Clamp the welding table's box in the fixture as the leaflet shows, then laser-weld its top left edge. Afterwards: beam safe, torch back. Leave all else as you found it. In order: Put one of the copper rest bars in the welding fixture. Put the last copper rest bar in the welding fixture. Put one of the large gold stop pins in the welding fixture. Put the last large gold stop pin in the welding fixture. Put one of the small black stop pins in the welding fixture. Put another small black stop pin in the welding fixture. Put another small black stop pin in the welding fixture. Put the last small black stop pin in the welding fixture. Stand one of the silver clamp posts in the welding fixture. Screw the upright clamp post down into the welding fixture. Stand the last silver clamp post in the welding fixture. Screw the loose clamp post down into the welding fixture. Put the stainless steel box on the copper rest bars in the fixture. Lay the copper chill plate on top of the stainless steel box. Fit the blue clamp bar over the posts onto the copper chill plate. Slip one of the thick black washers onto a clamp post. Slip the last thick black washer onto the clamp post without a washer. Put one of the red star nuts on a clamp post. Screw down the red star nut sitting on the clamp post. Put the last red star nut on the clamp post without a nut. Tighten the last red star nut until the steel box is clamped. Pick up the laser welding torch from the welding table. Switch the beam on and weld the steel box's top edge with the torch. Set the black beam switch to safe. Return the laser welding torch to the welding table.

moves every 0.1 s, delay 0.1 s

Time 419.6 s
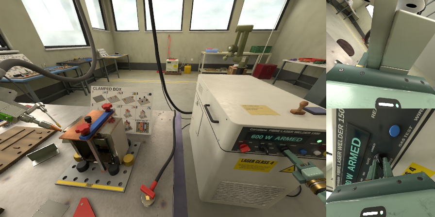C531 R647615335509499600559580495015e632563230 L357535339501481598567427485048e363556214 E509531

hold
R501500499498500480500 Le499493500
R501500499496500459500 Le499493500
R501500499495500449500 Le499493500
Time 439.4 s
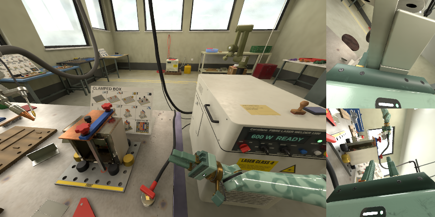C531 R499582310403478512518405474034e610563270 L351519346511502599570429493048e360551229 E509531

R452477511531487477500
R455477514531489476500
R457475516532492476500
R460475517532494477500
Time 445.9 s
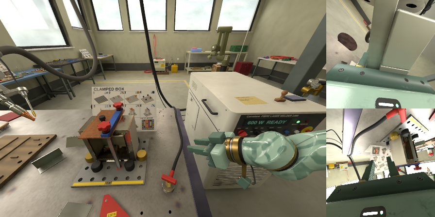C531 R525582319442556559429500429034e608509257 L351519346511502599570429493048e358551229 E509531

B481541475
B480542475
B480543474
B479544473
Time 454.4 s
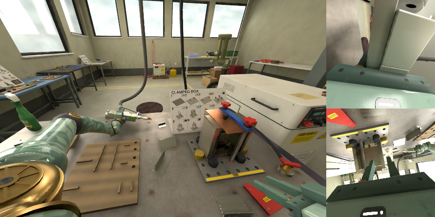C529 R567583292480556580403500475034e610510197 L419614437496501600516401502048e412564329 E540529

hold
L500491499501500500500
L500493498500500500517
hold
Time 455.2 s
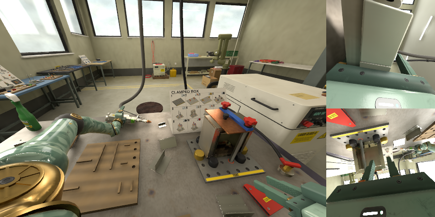C529 R567583293480556580403500475034e610511198 L419614438495501600515401502108e412565330 E540529

hold
hold
hold
L500499498
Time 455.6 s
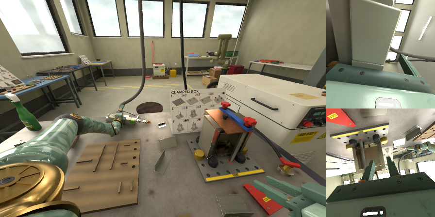C529 R567584293480556580403500475034e610511198 L419614438495501600515401502110e412565330 E540529

L500501498
L500504493
L501505485
L501505477
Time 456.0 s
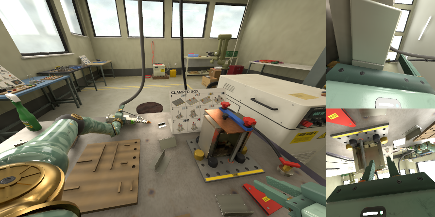C529 R567584293479556580403500475034e610511198 L419614437495500600516401501109e410564330 E540529

L501505472497500500500
L501504470496500500500
L502504470496500500500
L502504470494500500500
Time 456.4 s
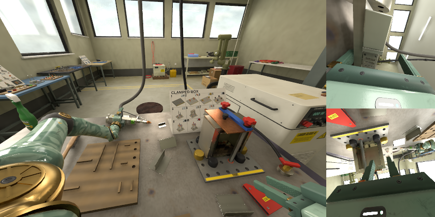C529 R567584293479556580403500475034e610511199 L419614426494502600516401503109e402560325 E540529

L502504470493500500500
L501504473493500499500
L501503477495500499500
L501503480
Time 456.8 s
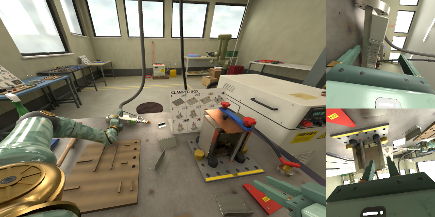C529 R567583293479556580403500475034e610511198 L420615415494509599515402510110e396556320 E540529

L501503483
L501502488499500500500
hold
hold
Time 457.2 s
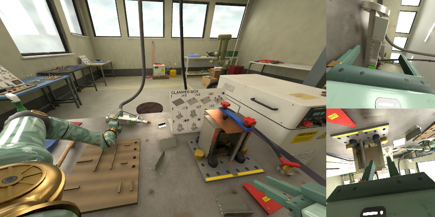C529 R567583293479556580403500475034e610511198 L420615410494510599515402511110e394555319 E540529

hold
L500490493496500500500
L500479486493500500500
L500465478492499499500
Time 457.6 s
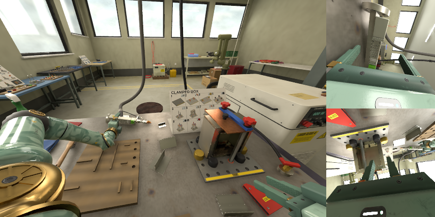C529 R567583293479556580403500475034e610511198 L420612408493513599515402514110e390551314 E540529

L501458473492499499500
L502454469493499500500
L502454468493500500500
L501460472494500499500
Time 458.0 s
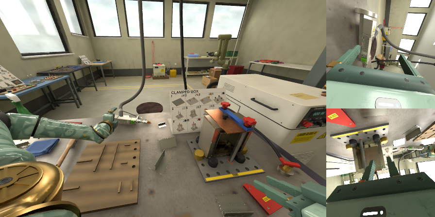C529 R567583293479556580403500475034e610511198 L420595396492525597515404526110e380541299 E540529

L501470479496500499500
L501483488498500500500
L500493495499500500500
hold
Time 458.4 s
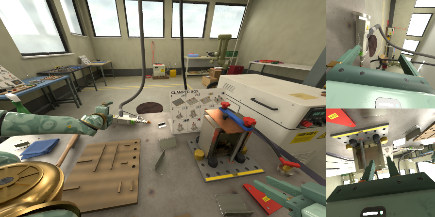C529 R567583293479556580403500475034e610511198 L421585389492530595514406531110e377536293 E540529

hold
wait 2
L500500500
L500501501
L499502502
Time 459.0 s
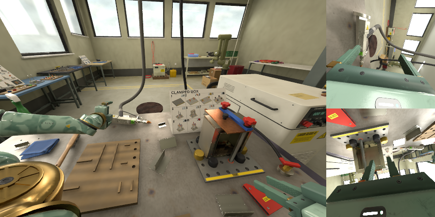C529 R567583293479556580403500475034e610511198 L421585389492530595514406531110e377536293 E540529

L499502502
hold
hold
hold
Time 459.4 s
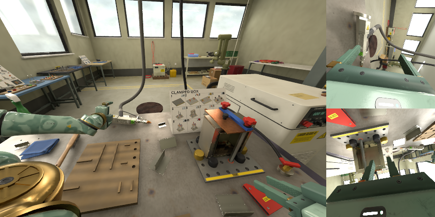C529 R567583293479556580403500475034e610511198 L421585389492530595514406531110e377537293 E540529

hold
hold
hold
hold
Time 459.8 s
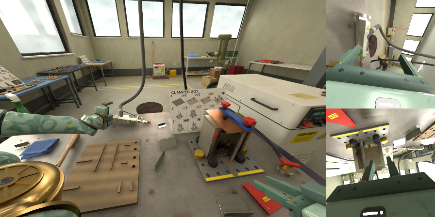C529 R567583293479556580403500475034e610511198 L421585389492530595514406531110e377537293 E540529

hold
hold
hold
hold
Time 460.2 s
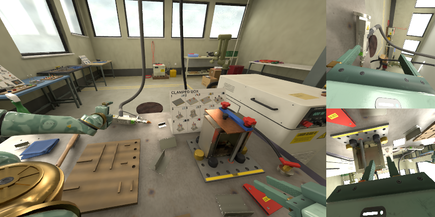C529 R567583293479556580403500475034e610511198 L421585389492530595514406531110e377537293 E540529

done
